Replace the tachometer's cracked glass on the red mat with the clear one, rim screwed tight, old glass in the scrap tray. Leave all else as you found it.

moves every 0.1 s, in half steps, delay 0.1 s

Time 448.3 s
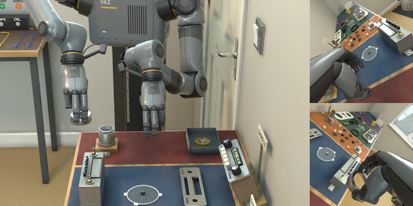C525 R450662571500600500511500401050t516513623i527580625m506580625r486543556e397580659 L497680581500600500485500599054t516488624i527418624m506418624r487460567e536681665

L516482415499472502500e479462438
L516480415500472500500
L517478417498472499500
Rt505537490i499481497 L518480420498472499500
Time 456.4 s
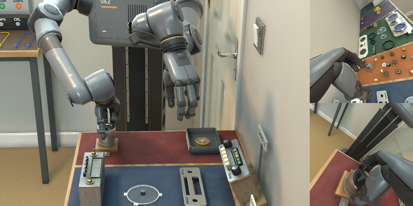C525 R463693607501600499493501600067t517505623i527589625m506589625r487540565e420618646 L515637526500600500460500592054t516488624i527418624m506418624r487460567e525630628

R502498501499394502500r500500502
R500500500498394503500r500500501
R500500500499394502500
R502498501499394502500e511438505
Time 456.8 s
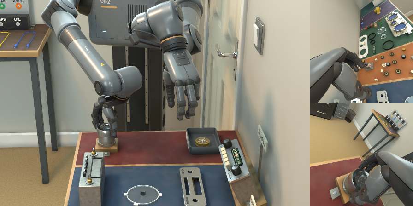C525 R463693607501600499424501565065t517506623i527587625m506588625r487540567e427609646 L515637527500600500460500592054t516488624i527418624m506418624r487460567e525630628

R502498501499396502500
R499498502499396502500
R500498500500394500500
R500500500500394500500
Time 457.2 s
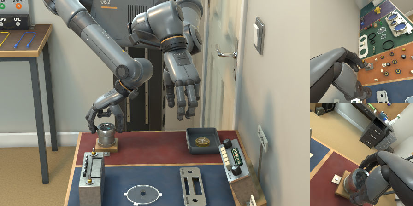C525 R463693607500600500400500491065t517506623i527587625m506588625r487540567e425596648 L515637527500600500460500592054t516488624i527418624m506418624r487460567e525630628

R499500502498396499500
R501498503498396499500
R501498503499398502500
R499500502499396502500e454460522
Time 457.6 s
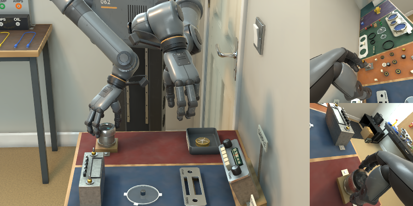C525 R463693607500600500437500423065t517506623i527587625m506588625r487540567e417585652 L515637527500600500460500592054t516488624i527418624m506418624r487460567e525630628

R498500499498396499500
R498498499498400499500
R497498501500420500500
R499500502500446500500
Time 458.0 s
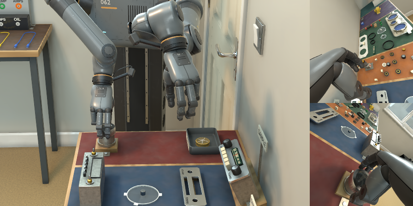C525 R462693607500600499507499400065t517506623i527587625m506588625r487540567e406580656 L515637527500600500460500592054t516488624i527418624m506418624r487460567e524630628

R500500500498474499500
R501500498
R501500498501500498500
hold
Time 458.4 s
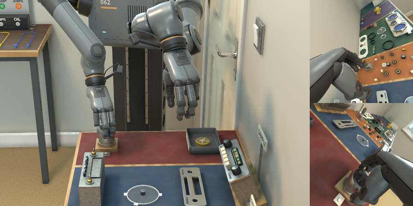C525 R463694607500600499525499403065t517506623i527587625m506588625r487540567e404580657 L515637527500600500460500592054t516488624i527418624m506418624r487460567e524630628

hold
R498500499500502500500t500503500i500497500m500497500
Rt500506500i500495500m500495500
Ri500495500m500495500
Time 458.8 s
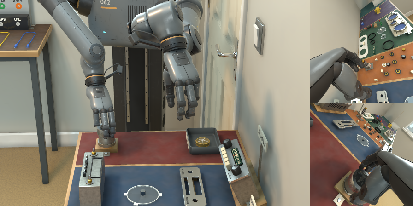C525 R462694607500600499525499403063t517507623i527586625m506587625r487540567e404580657 L515637527500600500460500592054t516488624i527418624m506418624r487460567e525630628

R500500500500502500500t500505500i500495500m500495500
Rt500504500i500495500m500495500
R500500500500502500500t500499500i500499500m500495500
Rt501507500i500497500m500497499
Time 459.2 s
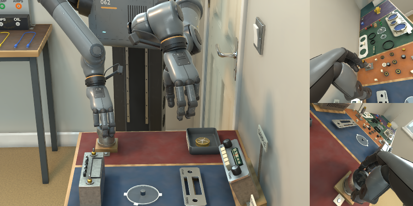C525 R462694607500600499524499403054t516511623i527582625m506581625r487540567e404580657 L515637527500600500460500592054t516488624i527418624m506418624r487460567e525630628

R501500503500504500500t502522497i499490499m500491498r500500498
R501500503500518500500t503535493i499484498m500485496r500500497
R502500501500536500500t503537491i499482497m500483495e519502493
R502500501502564501500t503537491i498480497m500481495r500500497
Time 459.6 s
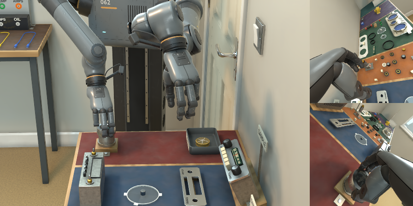C525 R462694607501600500514499401051t516514623i527581625m506581625r487540564e406580656 L515637527500600500460500592054t516488624i527418624m506418624r487460567e524630628

R501500498502592501500t504537490i498479496r500500497
R501500498500604500500r500500497
R500500500500604500500i498480497m500481495r500500497e558532479
R500500500503604499500
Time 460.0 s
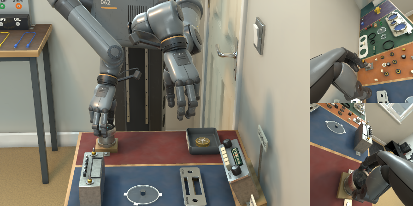C525 R462694607500600499449499414050t516513624i527580625m506580625r487540561e417586652 L515637527500600500460500592054t516488624i527418624m506418624r487460567e525630628

R500500500503604499500r500501497
R500500500500606500500
R500500500500604500500
R500500500501604498500t505537490r500501499
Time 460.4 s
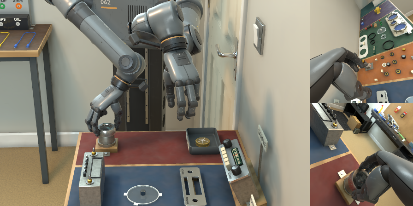C525 R463693607500600499403500476050t516514624i527581625m506581625r487541558e425597648 L515637527500600500460500592054t516488624i527418624m506418624r487460567e525630628

R499500502501604498500
R499500502501604498500
R499500502501606498500
R499500502501604498500
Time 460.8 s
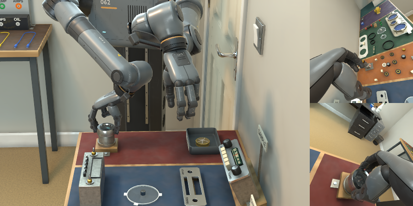C525 R463693607500600499415500553050t517513624i527581625m506580625r487542557e427610646 L515637526500600500460500592054t516488624i527418624m506418624r487460567e525630628

R499500502501604498500
R499500502501604498500
R499500502500604500500e450522503
R499500502498604499500
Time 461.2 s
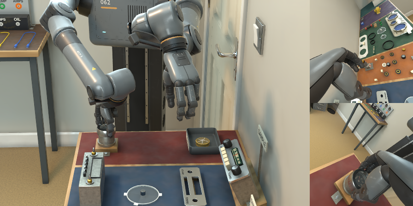C525 R463693607500600500477500597050t517513624i527580625m506580625r487542557e420619646 L515637526500600500460500592054t516488624i527418624m506418624r487460567e525630628

R499500502498606499500
R499500502499604497500
R499500502499600497500e402492523
R499498502501582498500
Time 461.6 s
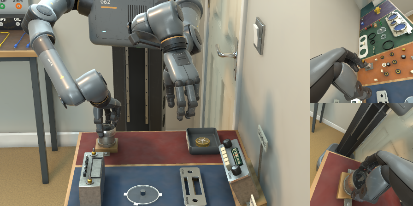C525 R463693608500600500553500585050t517513624i527580625m506580625r487542557e401619650 L515637527500600500460500592054t516488624i527418624m506418624r487460567e525630628

R499498502500556500500
R499498502498528499500
hold
hold
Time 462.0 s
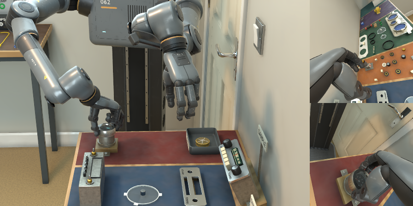C525 R463693608500600500579500561050t516513624i527580625m506580625r487542557e394618652 L515637527500600500460500592054t516488624i527418624m506418624r487460567e525630628

R500500500t503529494i499485498m500486497r500501499
Rt501510499i500495499m500495499r500501500
R500500500500498500500t500499500i500501500m500501500r500499500
R500500500500494500500t500499500i500501500m500501500r500499501
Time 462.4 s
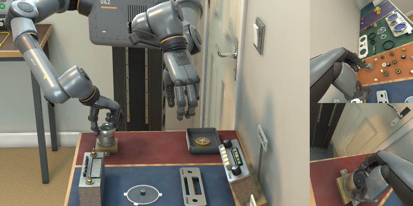C525 R463694608500600500579500562053t516512624i527582625m506581625r486542557e394618652 L515637527500600500460500592054t516488624i527418624m506418624r487460567e525630628

R500500500500482500500t500499500i500502500m500502500
R500500500499464502500t500498500i500502500m500502500
R502502501499434502500t500494500i500505500m500505500r500500501
R502502501499408502500t500493500i501507500m500508500r500499505
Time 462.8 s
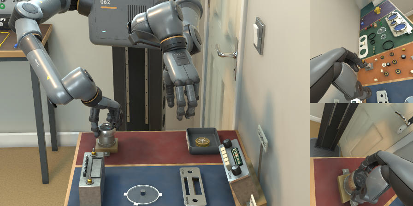C525 R463694608500600500558500581059t516509624i527585625m506585625r487542558e402619649 L514637527500600500460500592054t516488624i527418624m506418624r487460567e524630628

R503500499499396502500t500496500i500504500m500505500r500498506
R503498499499394502500i500500499m500501500r500499506
R502498501499394502500t501501500i500498500m500498500r500500505
R501500503499392502500i500499500
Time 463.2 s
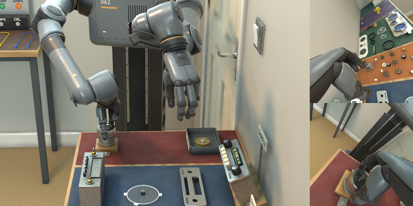C525 R463694607501600499484501599066t516505624i527588624m506589625r487540565e420618646 L515637527500600500460500592054t516488624i527418624m506418624r487460567e525630628

R500500500499394502500
R500498500499394502500
R500498500499394502500e521446502
R500500500499394502500
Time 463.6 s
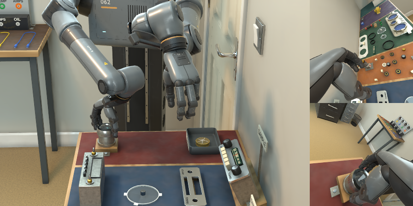C525 R463694607501600500418501557065t517506624i527587625m506588625r487540566e427610647 L515637527500600500460500592054t516488624i527418624m506418624r487460567e524630628

R502498501499394502500
R502498501497396501500
R501498503498396499500
R499498502500396500500
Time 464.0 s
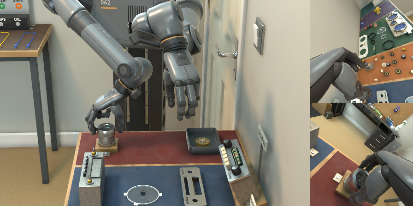C525 R463694607501600499402500481065t517506624i527587625m506588625r487541566e425597648 L515637527500600500460500592054t516488624i527418624m506418624r487460567e524630628

R500498500499396502500e470440516
R500500500499396502500
R499500502500396500500
R499498502500396500500
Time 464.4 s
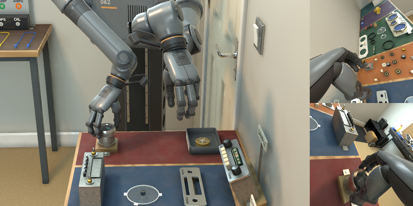C525 R463694607500600500445500417065t517506624i527587625m506588625r487541566e417586652 L515637527500600500460500592054t516488624i527418624m506418624r487460567e525630628

R499498502498396499500
R497498501498400499500e446472524
R497500501498422499500
R498500499498446499500
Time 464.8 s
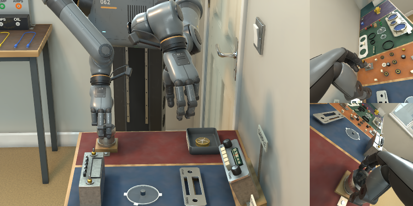C525 R462694608500600499513499401065t517506624i527587625m506588625r487541566e406580656 L514637527500600500460500592054t516488624i527418624m506418624r487460567e524630628

R498500499500472500500
hold
hold
hold
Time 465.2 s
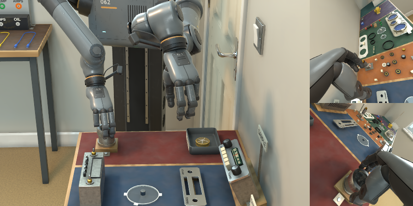C525 R462694607500600499525500403065t517506624i527587625m506588625r487541566e404579657 L515637527500600500460500592054t516488624i527418624m506418624r487460567e525630628

Rt500504500i500495500m500495500
hold
R500500500500502500500t500504500i500495500m500495500
Rt500504500i500495500m500495500
R502500501500502500500t500504500i500499500m500494500
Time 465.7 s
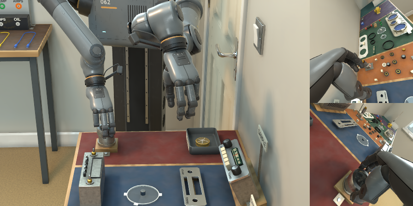C525 R462694607500600499525499403057t517509624i527583625m506583625r487541566e404580657 L515637527500600500460500592054t516488624i527418624m506418624r487460567e525630628

Rt500504500i500501500m500500499
R501500503500502500500t500506500i500496500m500497499
R499500502500504500500t501520497i499489499m500490497r500500498
R500498500500518500500t503533493i499482498m500482496r500500497
